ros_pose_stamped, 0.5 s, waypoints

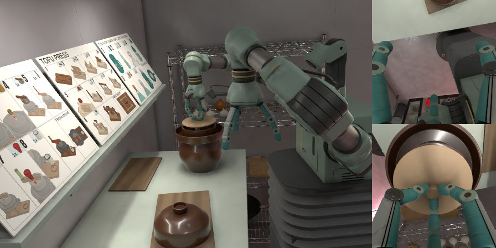R 442 -434 1059, -1 -1 -100, 58 -82 0, 17, tips 0 -19 146, 13 8 146, -13 8 146. L 343 199 1182, 0 0 -100, 19 -98 0, 142, tips 0 82 147, 71 -41 147, -71 -41 147. Base. Camera 503 1137 1524, 0 -95 -30, -100 3 -8
right_pose: {position: {x: 0.4420, y: -0.4341, z: 1.0593}, orientation: {x: 0.953, y: 0.302, z: -0.004, w: 0.003}}
right_gripper: {position: 0.0167}
right_thumb: {thumb_x: 0.0000, thumb_y: -0.0185, thumb_z: 0.1458}
right_index: {index_x: 0.0128, index_y: 0.0081, index_z: 0.1462}
right_middle: {middle_x: -0.0132, middle_y: 0.0078, middle_z: 0.1461}
left_pose: {position: {x: 0.3431, y: 0.1992, z: 1.1824}, orientation: {x: -0.996, y: -0.093, z: 0.000, w: 0.001}}
left_gripper: {position: 0.1421}
left_thumb: {thumb_x: 0.0000, thumb_y: 0.0820, thumb_z: 0.1466}
left_index: {index_x: 0.0711, index_y: -0.0410, index_z: 0.1465}
left_middle: {middle_x: -0.0711, middle_y: -0.0410, middle_z: 0.1465}
base: {forward: 0.0000, left: 0.0000, turn_left: 0.000}

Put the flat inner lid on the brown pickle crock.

right_pose: {position: {x: 0.4447, y: -0.4317, z: 1.0552}, orientation: {x: 0.953, y: 0.302, z: 0.005, w: 0.001}}
right_gripper: {position: 0.0028}
right_thumb: {thumb_x: -0.0010, thumb_y: -0.0036, thumb_z: 0.1388}
right_index: {index_x: -0.0072, index_y: -0.0040, index_z: 0.1332}
right_middle: {middle_x: 0.0048, middle_y: -0.0013, middle_z: 0.1359}
left_pose: {position: {x: 0.3430, y: 0.1988, z: 1.1825}, orientation: {x: -0.996, y: -0.093, z: 0.000, w: 0.001}}
base: {forward: 0.0002, left: 0.0002, turn_left: 0.000}
